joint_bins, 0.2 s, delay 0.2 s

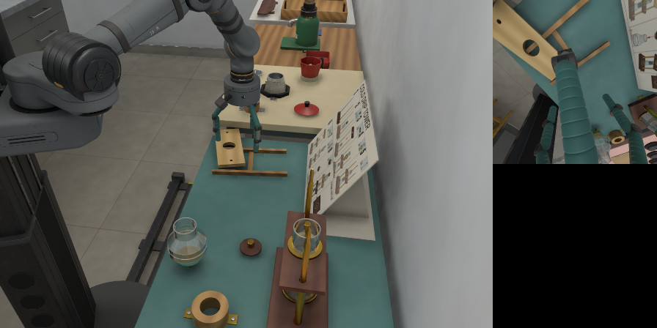R joints 48 -86 66 79 -11 41 -55, 509 150 876, -1 0 -100, 99 -14 -1, 128. Torso joints 878. Base. Camera 308 -861 1564, 16 78 -60, 98 -21 0

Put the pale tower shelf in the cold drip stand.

99 145 146 105 126 134 135 255 128 128 128 128
